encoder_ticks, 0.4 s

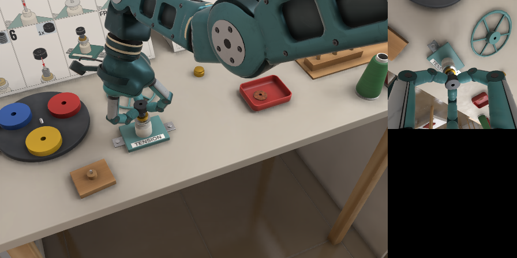R joints -16 41 40 26 -88 78, 555 156 74, 8 -21 -97, 43 -87 22, 21, tips 0 -19 135, 17 10 136, -16 9 136. Torso joints 836. Camera -4 287 648, 61 -27 -74, -38 -92 1
1861,2519,2507,2348,1048,2936,21,0,-19,135,17,10,136,-16,9,136,836

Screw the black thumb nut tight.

1852,2447,2647,2261,1270,3576,6,0,-6,127,-3,-3,120,3,-2,119,836
